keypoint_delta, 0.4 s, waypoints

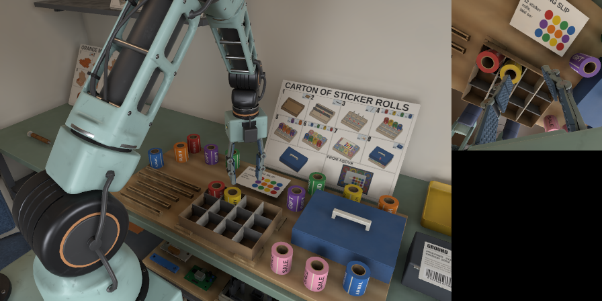R 41 534 732, 1 100 0, 98 -1 21, 60. Base. Camera 664, -1 53 85, 100 3 0

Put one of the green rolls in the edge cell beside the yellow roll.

R592500524499499500499499499 B500500500
